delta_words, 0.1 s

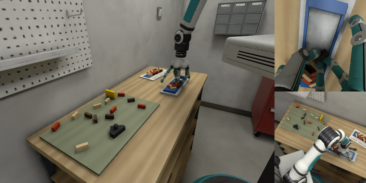R 240 351 835, 1 100 0, 29 0 -96, 10, tips 0 -13 147, 93 -30 143, 8 11 146, -8 10 147, -94 -31 143. Base. Camera 1207, -1 45 90, 100 3 0

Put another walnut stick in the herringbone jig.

R left 9 down 1 near 6 tipaway 0 close 10t500508496i500500500m500495498r501494497l500500499 B500500500
